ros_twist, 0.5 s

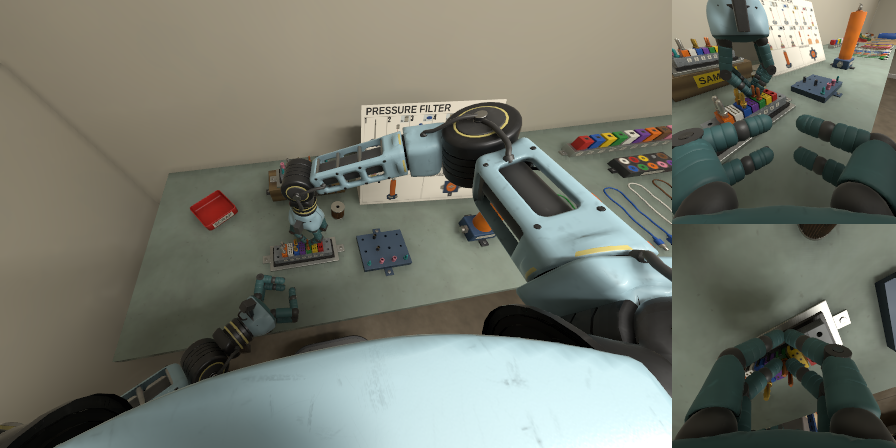R 436 2 65, -1 0 -100, -50 -86 0, 0, tips 19 -7 130, 19 7 130, -19 9 131, -19 -9 131. L 300 64 75, 61 -76 -22, -78 -63 0, 20, tips 19 18 109, 19 -18 109, -19 -18 109, -19 18 109. Base. Head -11 58. Camera 120 -11 622, 52 -10 -85, -19 -98 0

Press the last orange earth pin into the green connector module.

right_twist: {linear: {x: -0.001, y: 0.000, z: 0.002}, angular: {x: 0.00, y: 0.00, z: 0.00}}
right_gripper: {position: 0.013}
right_thumb: {thumb_x: 0.000, thumb_y: -0.016, thumb_z: 0.002}
right_index: {index_x: 0.000, index_y: 0.018, index_z: 0.002}
right_middle: {middle_x: 0.000, middle_y: 0.015, middle_z: 0.003}
right_ring: {ring_x: 0.000, ring_y: -0.016, ring_z: 0.004}
left_twist: {linear: {x: -0.001, y: 0.000, z: 0.000}, angular: {x: 0.00, y: 0.00, z: 0.00}}
left_gripper: {position: 0.020}
left_thumb: {thumb_x: 0.000, thumb_y: 0.000, thumb_z: 0.000}
left_index: {index_x: 0.000, index_y: 0.000, index_z: 0.000}
left_middle: {middle_x: 0.000, middle_y: 0.000, middle_z: 0.000}
left_ring: {ring_x: 0.000, ring_y: 0.000, ring_z: 0.000}
cmd_vel: {linear: {x: 0.000, y: 0.000}, angular: {z: 0.000}}
head: {pan: 0.00, tilt: 0.00}
